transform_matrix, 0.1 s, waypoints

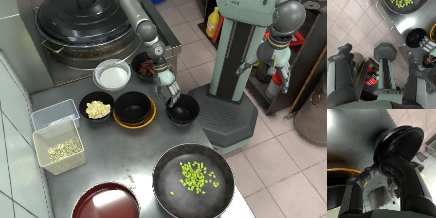R 549 -198 94, 34 38 -86, -5 92 39, 10, tips 0 -16 145, 23 15 147, 0 12 146, -23 15 147. L 558 122 388, 0 0 -100, 0 -100 0, 126, tips 0 76 145, 23 -74 147, 0 -74 147, -23 -74 147. Camera 1235 44 1067, -54 -21 -82, -36 93 0
right matrix: -0.937 -0.053 0.344 0.549 0.087 0.921 0.381 -0.198 -0.337 0.387 -0.858 0.094; gripper: 0.010; thumb: 0.000 -0.016 0.145; index: 0.023 0.015 0.147; middle: 0.000 0.012 0.146; ring: -0.023 0.015 0.147
left matrix: 1.000 0.000 -0.003 0.558 0.000 -1.000 0.003 0.122 -0.003 -0.003 -1.000 0.388; gripper: 0.126; thumb: 0.000 0.076 0.145; index: 0.023 -0.074 0.147; middle: 0.000 -0.074 0.147; ring: -0.023 -0.074 0.147

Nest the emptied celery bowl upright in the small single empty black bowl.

right matrix: -0.941 -0.053 0.334 0.549 0.085 0.919 0.384 -0.207 -0.327 0.390 -0.861 0.156; gripper: 0.045; thumb: 0.000 -0.033 0.145; index: 0.023 0.032 0.147; middle: 0.000 0.031 0.147; ring: -0.023 0.031 0.147
left matrix: 1.000 0.000 -0.001 0.558 0.000 -1.000 0.001 0.123 -0.001 -0.001 -1.000 0.388
